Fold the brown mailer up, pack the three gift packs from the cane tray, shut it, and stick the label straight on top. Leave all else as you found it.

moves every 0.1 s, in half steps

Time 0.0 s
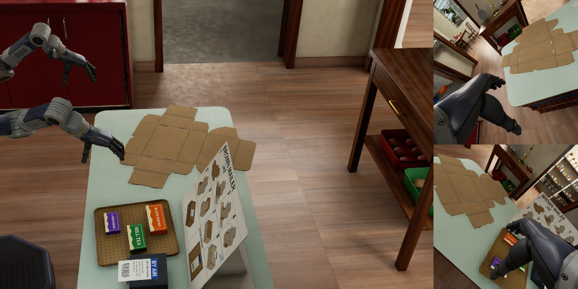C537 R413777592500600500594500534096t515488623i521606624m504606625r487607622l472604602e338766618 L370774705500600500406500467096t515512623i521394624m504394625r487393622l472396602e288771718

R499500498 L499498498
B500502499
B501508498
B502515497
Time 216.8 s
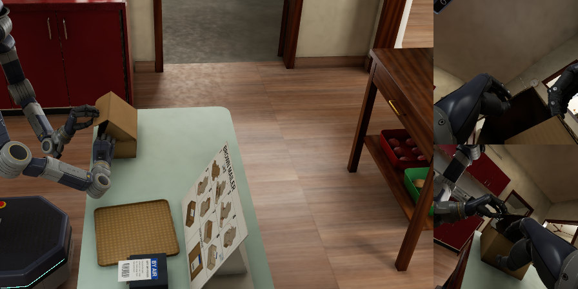C537 R400814648496556583496417556045t515516624i521577626m504577625r487578622l472580609e349765569 L392793672598484513515599502000t516460624i523446626m504445625r487447621l472450609e304801726

L508516501497504524500t500501500i500499500m500499500r500499500l500499500
Ri501487498 L507518503497502534500t500502500i500498500m500498500r500498500l500497500
L507516503496502542500t500501500i500498500m500498500r500497500l500496500
Rm500488497 L505514504495502545500t500501499i500497499m500498499r500496500l499494500
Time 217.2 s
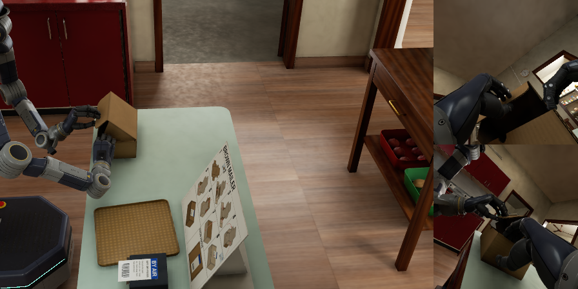C537 R400814648496556583496417556046t515516624i521577626m504577625r487578622l472580609e349765569 L392796672599506511494600499012t515467625i523441627m504439625r487443622l472447609e292802726

L505512504495500545500t500509498i500489498m500491499r500489500l499484501
L505510504495500548500t500519498i498484498m500481499r500481499l499478501
Ri500487497 L508506504495500548500t500528498i498476498m500474499r500477500l500477502
L508504504495500545500t500518500i498473497m501477499l499480500
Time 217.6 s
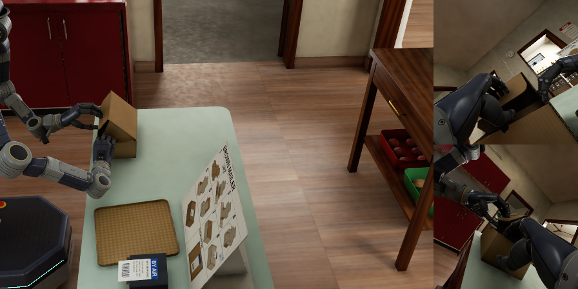C537 R400814648496556583496417556046t515516624i522577625m504577625r487578622l472580609e349765569 L393798672591540510461592496050t515486624i522421625m504420624r487424622l471424611e283801724

L508504504495500545500t500507500i497480497m501481498r500489500l501488499
L510502503495500545500i499495500m500490499l502494498
Ri499487498 L503496500494500543500i500507502m500496500
L479482498495500538500i501510503m499499501
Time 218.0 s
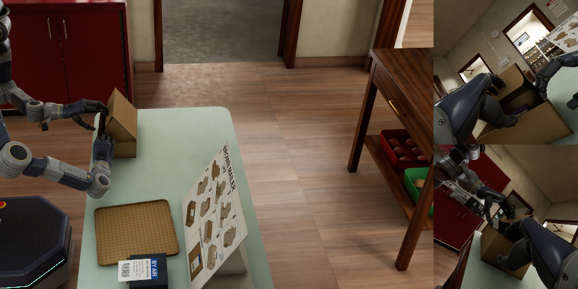C537 R400814648496556583496417556046t515516624i521577625m504577625r487578622l472580609e349765569 L393798673574567508434574492074t515493624i520406623m505401622r487414622l473412609e287802725

Ri500487499 L460464496497500537500i501510502m499501501
Rm501488498 L467442499496500542500i501504501m499503502
Ri500487499 L480428500496500552500m500510502e662480485
L503420498496502557500m500511501e674458451
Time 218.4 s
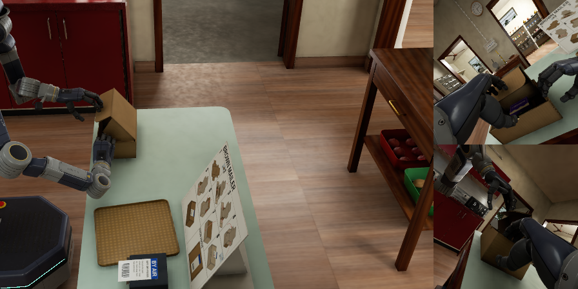C537 R401814648496556583496417556046t515516624i521578625m505578625r487578622l472580609e349765569 L386788673549587506414550489068t515493624i521415625m504405625r487413622l473411609e309800725

L522414496495502558500m500508501e662438423
L549436499495502555500i500499500e626434422
Rm500487498 L578474503495502551500e592436446
L571496506496502535500m500501500
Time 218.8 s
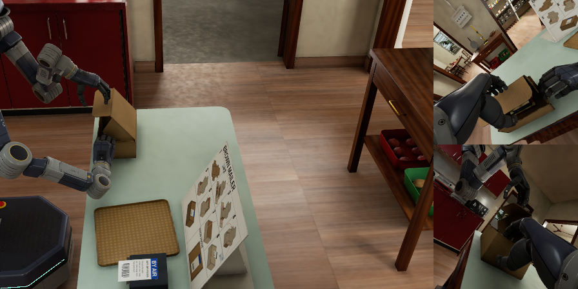C537 R401814648496556583496417556047t515516624i521578626m505578625r487578622l472580609e349765569 L395776672509600502401510489064t515493624i521414626m504413625r487413622l473411609e338787711

Rm499487497 L532500507498500514500
L505500504
Ri499486498
hold
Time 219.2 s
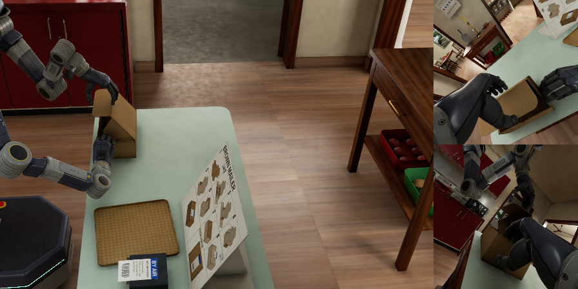C537 R400814648496556583496417556046t515516624i521578625m503578625r487578622l472580609e349765569 L399776673503600501401503489064t515493624i521414626m504414625r487413622l473411609e341784710

Ri500486498
hold
Rm501487497 L501502502
hold
hold
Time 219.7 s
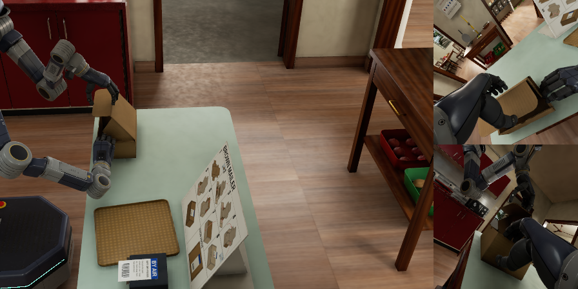C537 R400814648496556583496417556046t515516624i521578625m504578625r487578622l472580609e349765569 L399776673503600501401503489064t515493624i521414626m504414625r487413622l473411609e341784711

L503502500500500503500
L517516503498500521500
R497518502 L532532504496500535500
R497516502493502500500 L527540503
